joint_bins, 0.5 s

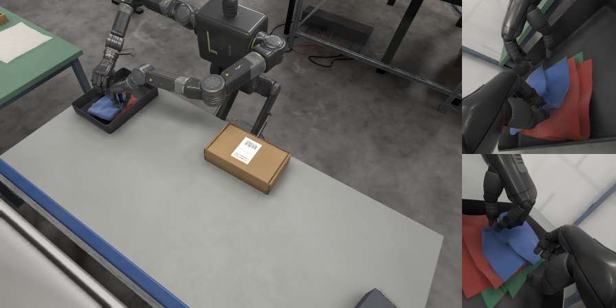R joints 49 94 -61 117 59 -10 27, 476 -377 896, 42 15 -90, 84 30 44, 34, tips 15 22 124, 21 71 126, 4 71 125, -13 72 121, -28 74 109. L joints 90 -11 -90 69 65 -46 6, 494 -269 887, 27 -5 -96, -23 97 -12, 0, tips 17 -36 126, 21 -52 126, 4 -50 125, -13 -47 121, -27 -49 109. Torso joints 231. Base. Camera 1081 671 1883, -51 -31 -80, -55 83 3

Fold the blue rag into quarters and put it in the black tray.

128 138 129 133 140 129 134 195 128 111 128 128 145 128 128 145 128 128 144 129 128 144 127 131 131 139 128 139 123 131 0 128 128 128 128 128 128 128 128 128 128 128 128 128 128 128 128 128 128 128
